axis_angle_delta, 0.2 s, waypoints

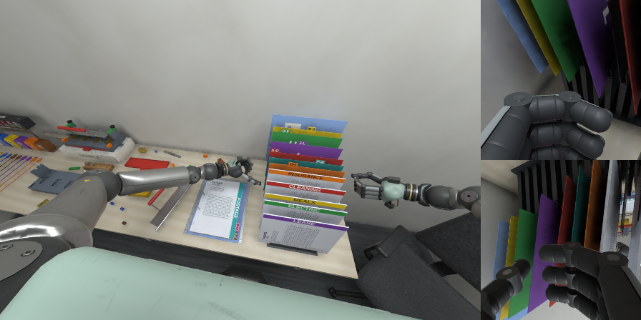R 557 -386 228, 37 81 -45, -91 42 1, 14, tips 0 -42 145, 23 -10 131, 0 -10 131, -23 -10 131. L 630 34 157, 53 -78 -32, -84 -46 -27, 55, tips 0 94 133, 23 22 98, 0 22 98, -23 22 98. Base. Head 10 50. Camera 131 12 797, 63 11 -77, 17 -98 0

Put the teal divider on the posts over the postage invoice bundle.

right gripper: 1.2; thumb: 0.0 0.0 0.0; index: 0.0 -0.3 -0.5; middle: 0.0 -0.3 -0.5; ring: 0.0 -0.3 -0.5
left gripper: 5.5; index: 0.0 0.0 0.1; middle: 0.0 0.0 0.0; ring: 0.0 0.0 0.0
